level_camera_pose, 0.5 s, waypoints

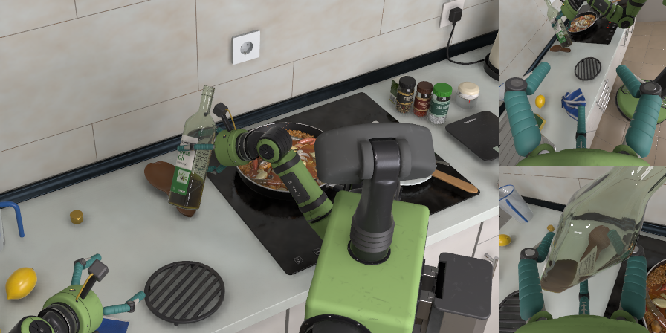R -114 1191 1476, -80 42 43, 30 -33 89, 86. L -221 1054 928, 40 39 83, 92 -14 -38, 102. Camera 1376, 1 64 77, 100 -1 0
R472798619420542543530467589086 L445764482540539583592486462102

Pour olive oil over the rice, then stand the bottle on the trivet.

R496804620428560534544502590076 L445763482540539583592487462102
